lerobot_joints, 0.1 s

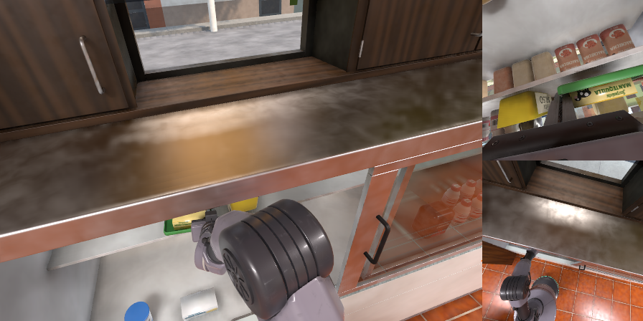R joints 30 38 108 45 -38 -8, 565 -404 912, 57 -69 -45, 79 62 5, 3. Torso joints 23. Camera 173 43 1525, 42 -70 -58, -88 -47 -6
{"j1.pos": 30.0, "j2.pos": 38.0, "j3.pos": 108.1, "j4.pos": 45.1, "j5.pos": -37.8, "j6.pos": -8.4, "grip.pos": 3, "t1.pos": 23.0}

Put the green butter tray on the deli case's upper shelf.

{"j1.pos": 31.4, "j2.pos": 42.0, "j3.pos": 101.9, "j4.pos": 43.3, "j5.pos": -35.3, "j6.pos": -10.0, "grip.pos": 0, "t1.pos": 23.1}
